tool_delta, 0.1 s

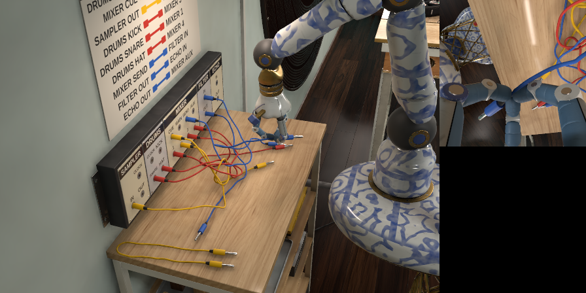R 114 726 1101, 8 100 2, -40 1 92, 0, tips 0 -10 132, 7 4 132, -4 3 133. Base. Camera 896, -3 56 83, 100 5 0

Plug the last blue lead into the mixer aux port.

R486524487496497458500t500506496i492495494m509494492 B500500500
